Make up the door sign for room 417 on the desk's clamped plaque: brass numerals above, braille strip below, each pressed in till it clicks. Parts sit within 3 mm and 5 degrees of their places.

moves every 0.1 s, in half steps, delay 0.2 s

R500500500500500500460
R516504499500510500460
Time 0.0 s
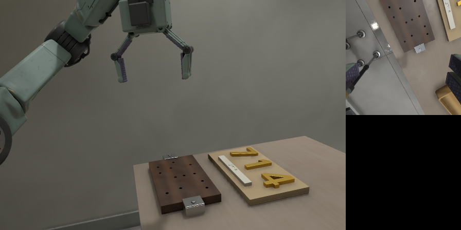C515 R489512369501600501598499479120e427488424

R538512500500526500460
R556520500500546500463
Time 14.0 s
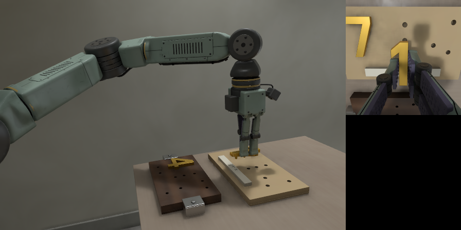C515 R536559387501600501521500402012e448498420

R393504488
R399512490
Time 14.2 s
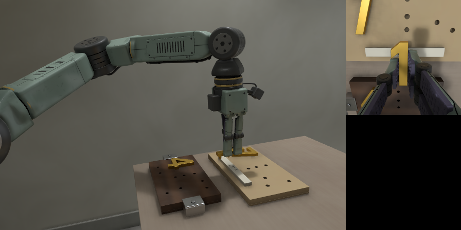C515 R528558386501600501521500402012e444499422

R412520490
R435526492
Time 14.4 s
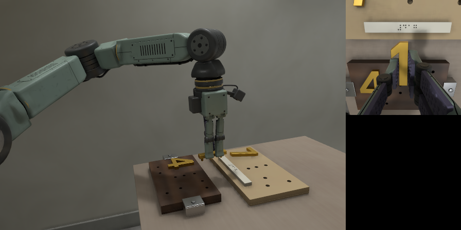C515 R514559385501600501521500402012e432500428

R464526495
R484518498
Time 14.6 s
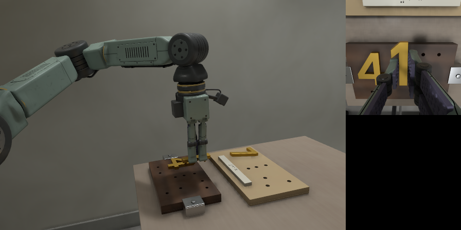C515 R507561384501600501521500402012e428500429

hold
hold
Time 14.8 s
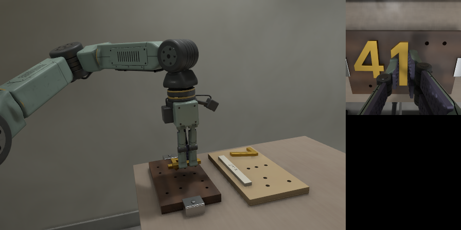C515 R502563383501600500521500402012e425501430

hold
R501506498
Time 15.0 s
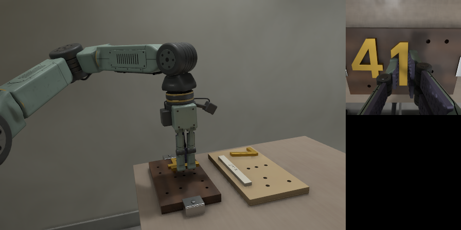C515 R502564383500600500521500402012e424501430

R501512498
R500516500
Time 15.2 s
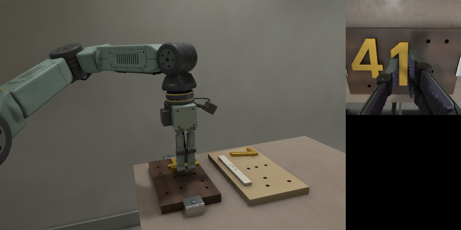C515 R502564383500600500521500402012e424501430

R500516500
R500518500
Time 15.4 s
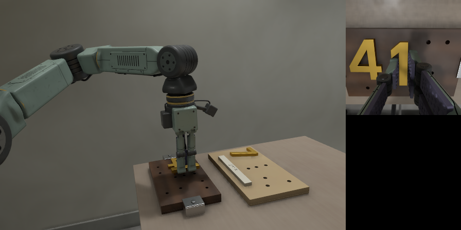C515 R502566383500600500521500402012e425502430

R500522500
R500530500
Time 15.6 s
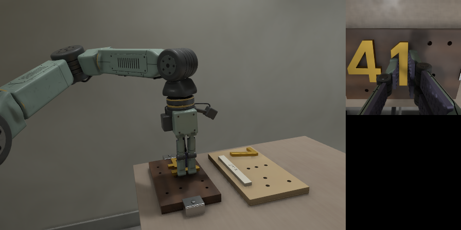C515 R502568383500600500521500402012e425503431

R500538500
R500540500
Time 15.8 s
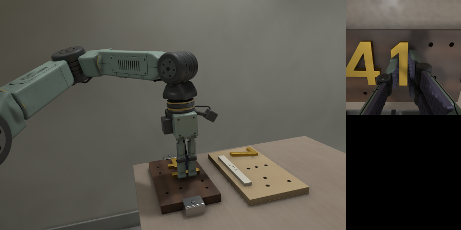C515 R502569383500600500521500402012e425503431

R500534500
R499516502
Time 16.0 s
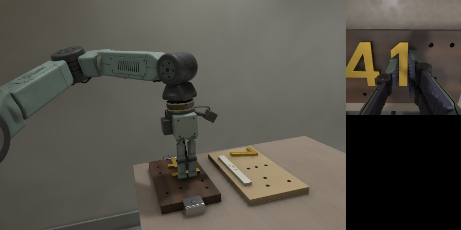C515 R502569383501600500521500402012e425503431

R499500502
R500496500
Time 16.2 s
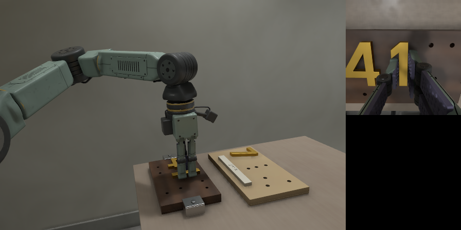C515 R502569383501600500521500402012e425503431

R500494500
hold
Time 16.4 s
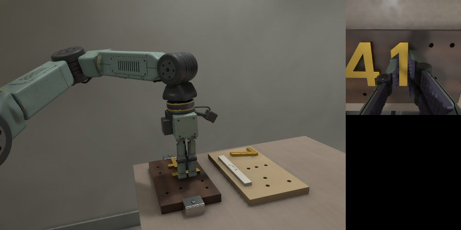C515 R502569383501600500521500402012e425503431

hold
R500494500499500502514
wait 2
